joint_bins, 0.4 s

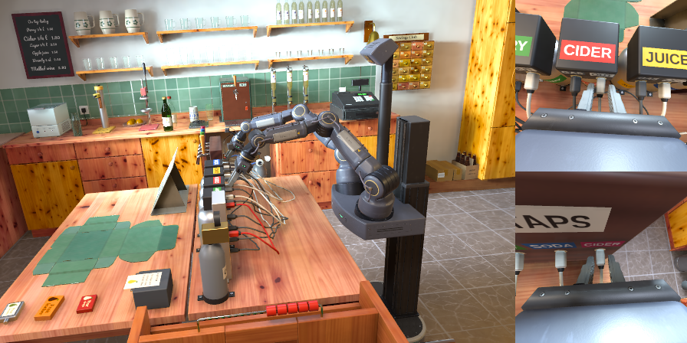R joints 39 45 21 52 -28 42 -26, 662 -561 173, 57 -14 -81, 1 -99 17, 25. L joints -59 69 -77 69 51 50 -8, 662 14 232, 56 -1 -83, -1 -100 0, 25. Torso joints 497. Base. Camera 684 1579 823, -9 -94 -33, -99 11 -5

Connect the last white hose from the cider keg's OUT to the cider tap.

144 91 136 164 141 132 125 58 97 109 115 154 114 136 130 60 128 128 128 128
